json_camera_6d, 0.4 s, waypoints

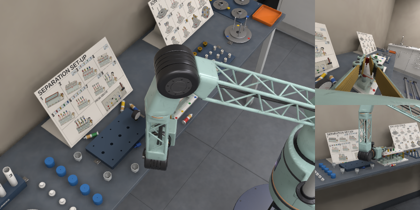R 41 -38 1750, 13 -71 69, 99 11 -8, 14. Camera 1492, 1 -62 -78
{"arm": {"position": [0.041, -0.038, 1.750], "rotation": [0.019, -0.699, -0.715, 0.991, 0.107, -0.078], "gripper": 0.014}}

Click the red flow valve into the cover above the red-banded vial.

{"arm": {"position": [0.041, -0.037, 1.752], "rotation": [0.021, -0.706, -0.708, 0.991, 0.108, -0.078], "gripper": 0.000}}
